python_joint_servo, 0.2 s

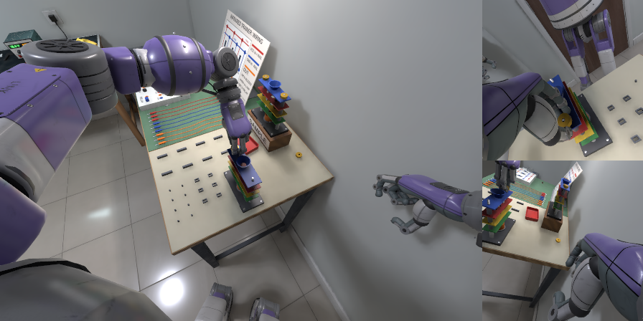R joints 26 93 -39 133 67 -32 28, 327 -247 202, -7 16 -98, 91 42 0, 30, tips 16 16 107, 16 78 108, 6 44 74, -10 40 66. L joints 91 34 -97 72 122 -84 -107, 436 138 169, 1 1 -100, 75 66 1, 20, tips 13 -29 124, 24 -64 126, 6 -64 126, -10 -42 56. Torso joints 522. Base. Camera 93 20 605, 56 16 -82, 27 -96 0
right.servo_j([0.455, 1.621, -0.688, 2.327, 1.163, -0.562, 0.492])
right.gripper.move(0.030)
right.move_thumb(0.016, 0.016, 0.107)
right.move_index(0.016, 0.078, 0.108)
right.move_middle(0.006, 0.044, 0.074)
right.move_ring(-0.010, 0.040, 0.066)
left.servo_j([1.593, 0.597, -1.695, 1.256, 2.121, -1.470, -1.861])
left.gripper.move(0.020)
left.move_thumb(0.013, -0.029, 0.124)
left.move_index(0.024, -0.064, 0.126)
left.move_middle(0.006, -0.064, 0.126)
left.move_ring(-0.010, -0.042, 0.056)
torso.move(0.522)
base.move(0.000, 0.000, 0.000)

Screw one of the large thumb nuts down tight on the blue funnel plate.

right.servo_j([0.455, 1.620, -0.688, 2.328, 1.161, -0.565, 0.493])
right.move_thumb(0.015, 0.016, 0.107)
left.servo_j([1.569, 0.767, -1.673, 1.459, 2.107, -1.164, -1.453])
left.gripper.move(0.025)
left.move_thumb(0.014, -0.026, 0.124)
left.move_index(0.024, -0.067, 0.126)
left.move_middle(0.006, -0.066, 0.125)
